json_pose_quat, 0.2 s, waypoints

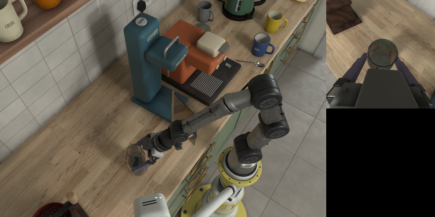R 303 284 96, 48 45 -75, 68 -73 0, 80. Camera -77 564 1109, 36 -42 -83, -78 -63 -1
{"arm": {"position": [0.303, 0.284, 0.096], "rotation": [0.128, -0.871, -0.345, -0.326], "gripper": 0.080}}

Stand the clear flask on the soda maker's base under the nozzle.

{"arm": {"position": [0.308, 0.289, 0.082], "rotation": [0.128, -0.871, -0.345, -0.327]}}
